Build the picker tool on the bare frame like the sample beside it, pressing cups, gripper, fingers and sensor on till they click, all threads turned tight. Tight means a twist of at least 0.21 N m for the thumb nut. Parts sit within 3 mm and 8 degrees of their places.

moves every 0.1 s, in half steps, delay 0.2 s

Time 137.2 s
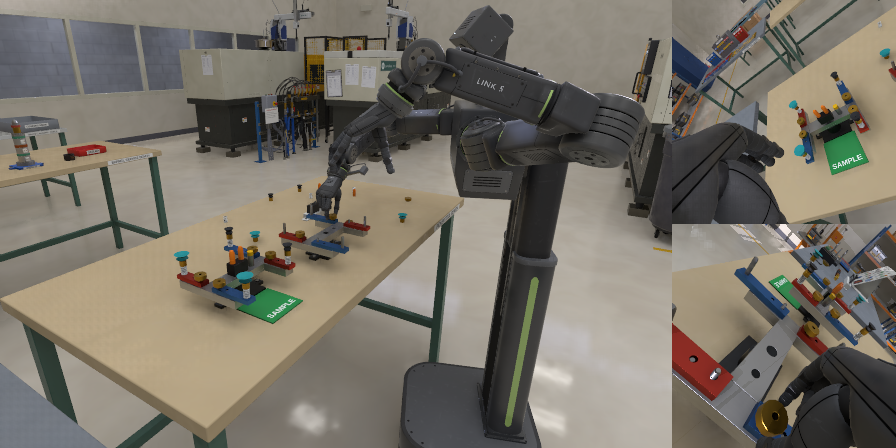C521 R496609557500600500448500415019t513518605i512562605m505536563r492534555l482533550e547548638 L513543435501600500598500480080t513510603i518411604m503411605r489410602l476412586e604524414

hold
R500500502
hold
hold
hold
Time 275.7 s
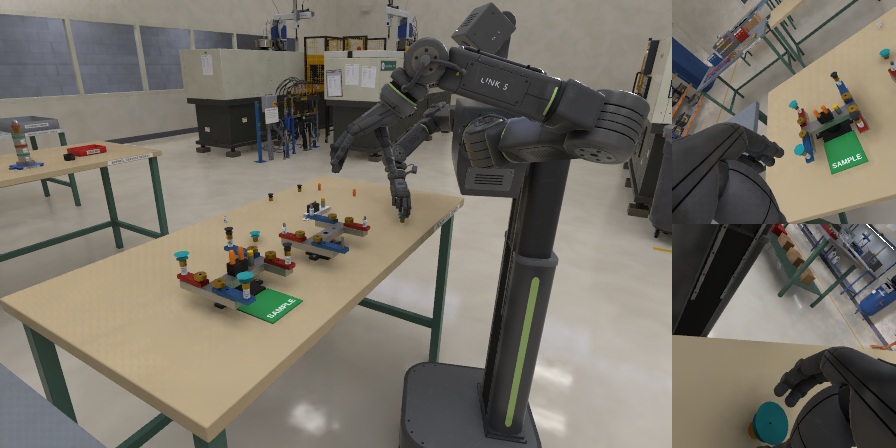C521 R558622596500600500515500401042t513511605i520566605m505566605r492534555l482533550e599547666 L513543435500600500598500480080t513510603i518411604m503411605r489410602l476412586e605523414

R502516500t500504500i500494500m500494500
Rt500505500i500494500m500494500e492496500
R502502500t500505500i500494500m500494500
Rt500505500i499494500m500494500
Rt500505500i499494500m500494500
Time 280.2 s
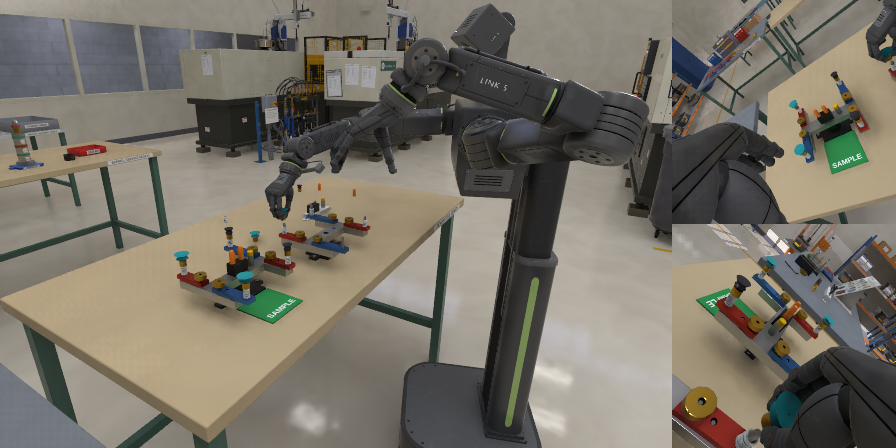C521 R462599526495600496448495415009t513526604i520549605m505547605r492535548l482534543e530544595 L513543435500600500598500480080t513510603i518411604m503411605r489410602l476412586e605523414

R506512506
R506514504500500506500
R504512502
R504514502
R502512502
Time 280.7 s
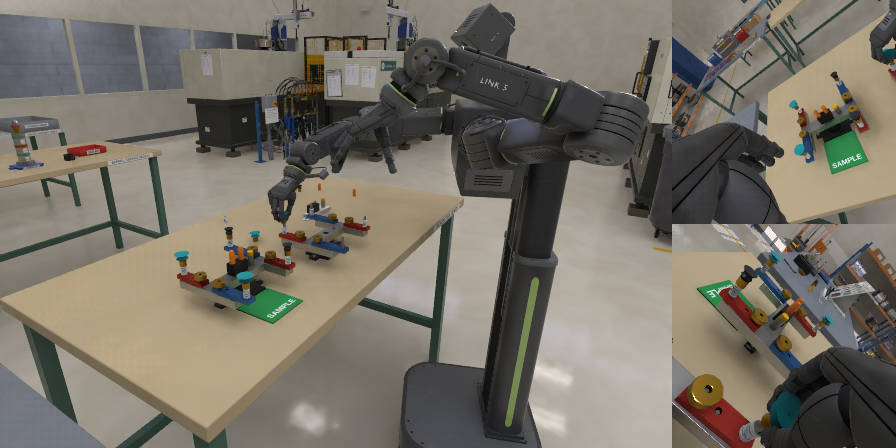C521 R462601527488599498448492415009t513526604i520548605m505547605r491536547l482535543e531544598 L513543435500600500598500480080t513510603i518411604m503411605r489410602l476412586e605523414

R502510502
hold
hold
hold
Rt501506499i499497499m500497499
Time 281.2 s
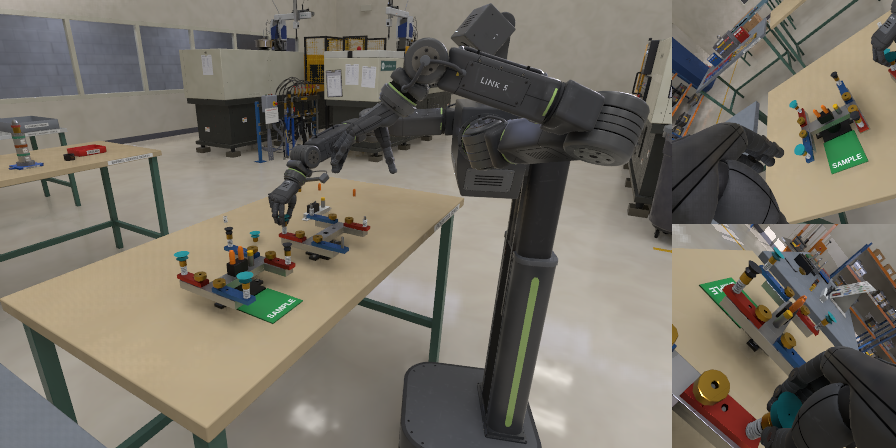C521 R462604527488599497448491415009t513526604i520548605m505547605r491536547l482535543e531545598 L513543435500600500598500480080t513510603i518411604m503411605r489410602l476412586e605523414

Rt500499500i500501500m500501500
hold
Rt500499500i500502500m500502500
Rt500498500i500502500m500502500
Rt500497500i500503500m500503500
Rt500491500i500510500m500512500r500498502l500498502
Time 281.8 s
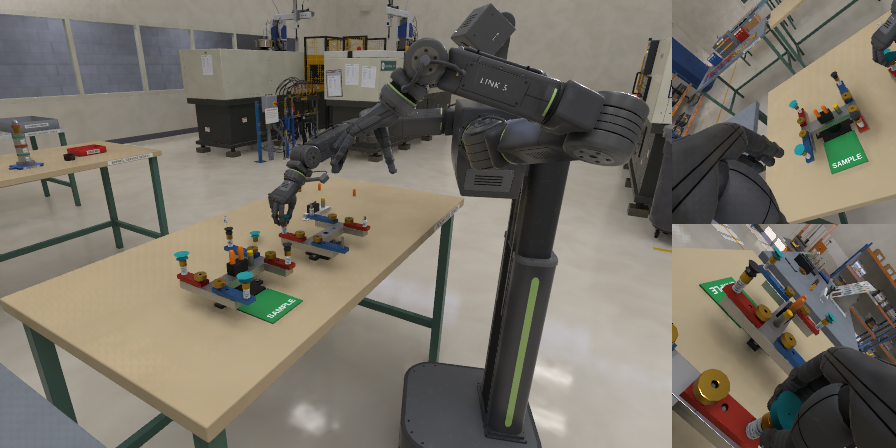C521 R462604527488599497448492415012t513524605i520550605m505548605r491536547l482535543e531546598 L513543435500600500598500480080t513510603i518411604m503411605r489410602l476412586e605523414

Rt500487500i500515500m500517500r500498505l500499504
Rt500488500i500514500m500516500r500499504
Rt500494500m500509500r500500503l501500502
Rl501500501
Rr500500502l500500501
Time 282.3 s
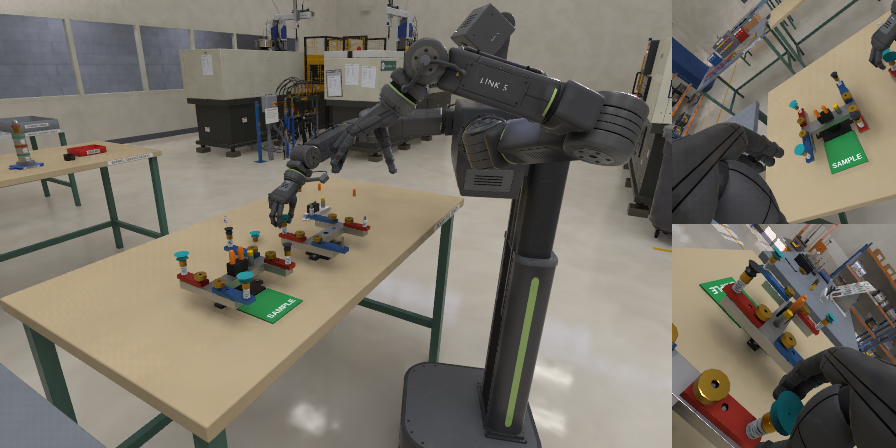C521 R462604527488599497448492415041t513512605i520565605m505565605r491534551l481533546e531546598 L513543435500600500598500480080t513510603i518411604m503411605r489410602l476412586e605523414

Ri500501500l500500501
Rr500500502l500500501
R504484502502500496500l500500501
R504460502504500488500r500500502l500500501
R502442500503500482500l501500501
R500440498503500480500l501500501
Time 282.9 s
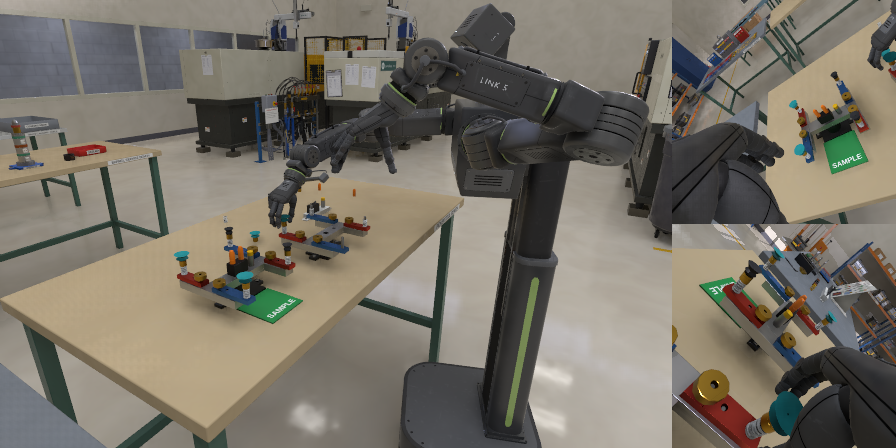C521 R462603527489599498448493415046t513510605i520569605m505568605r491534554l481533548e531545598 L513543435500600500598500480080t513510603i518411604m503411605r489410602l476412586e605523414

R494456490e499500458 Le500500500
R487478480502500492500l500500501
R479498471
R475510465
R481512471
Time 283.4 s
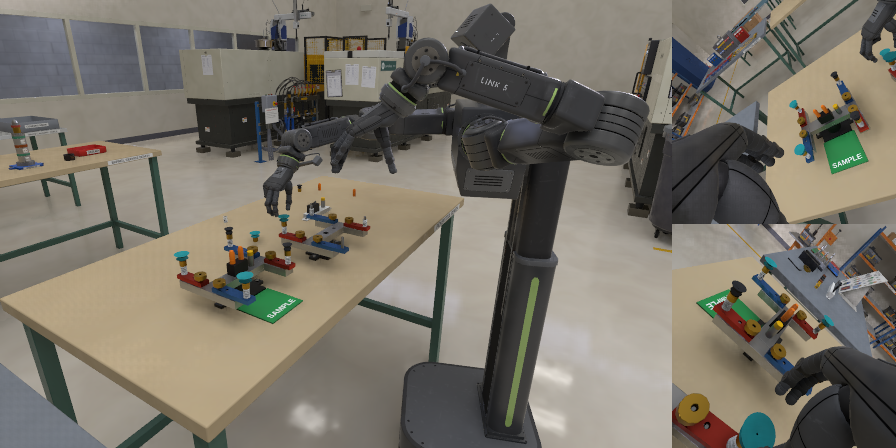C521 R461594525500600500448500415046t513510605i520569605m505568605r491534555l482533550e530543592 L513543435500600500598500480080t513510603i518411604m503411605r489410602l476412586e605523415

R491508482
hold
hold
hold
hold
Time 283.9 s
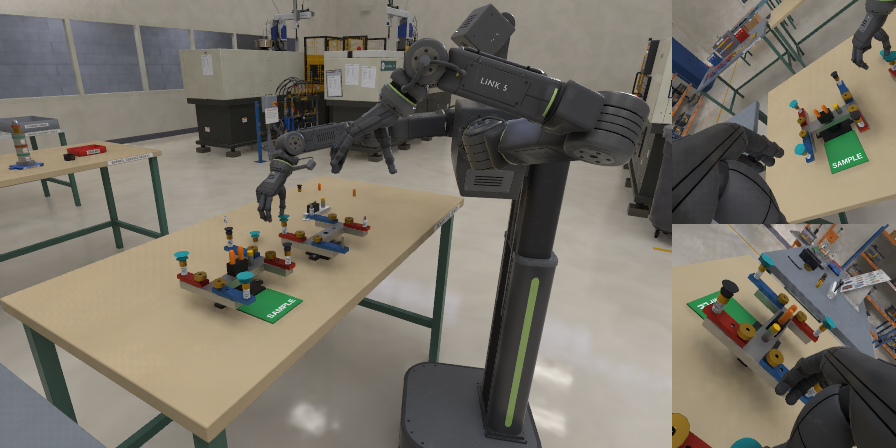C521 R457596520500600500448500415046t513510605i520569605m505568605r491534555l482533550e531546579 L513543435500600500598500480080t513510603i518411604m503411605r489410602l476412586e605523415

hold
hold
hold
R506498502
hold
hold
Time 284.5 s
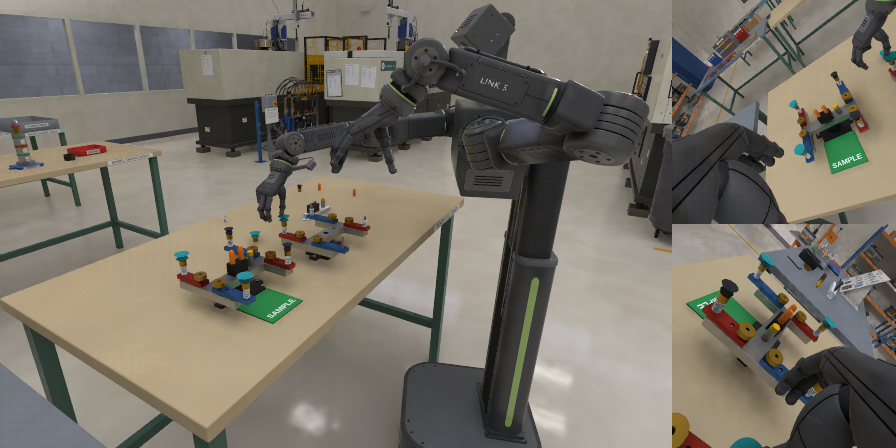C521 R457596520500600500448500415046t513510605i520569605m505568605r491534555l482533550e531546579 L513543435500600500598500480080t513510603i518411604m503411605r489410602l476412586e605523415

hold
hold
R504504504
R504510504
R504514502
R504516502
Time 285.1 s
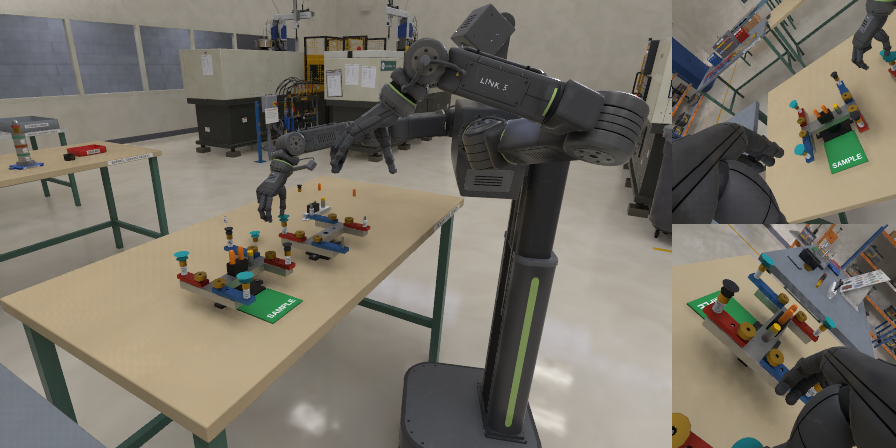C521 R457597520500600500448500415046t513510605i520569605m505568605r491534555l482533550e531546580 L513543435500600500598500480080t513510603i518411604m503411605r489410602l476412586e605523415

R502520502
R502522502
R500524502
hold
hold
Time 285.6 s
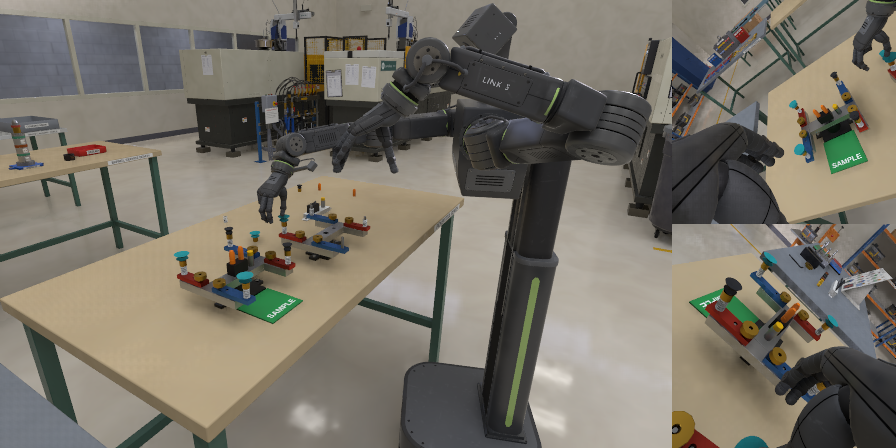C521 R458597520500600501448501415046t511510604i520569605m505568605r491534555l482533550e531547578 L514543435500600500598500480080t513510603i518411604m503411605r489410602l476412586e605523415

R498522502t502500501
R498524502
R498526502
R498528502
R498530502
